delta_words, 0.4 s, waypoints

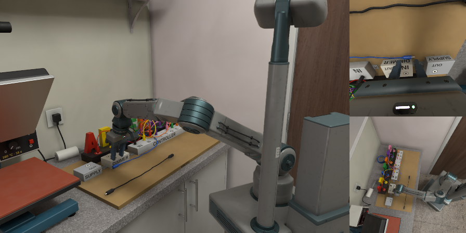R -257 486 1065, -21 96 16, -59 0 -81, 36. Base. Camera 568, -1 29 96, 100 2 0

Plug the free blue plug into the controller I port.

R left 10 down 46 away 9 cw 2 B500500500
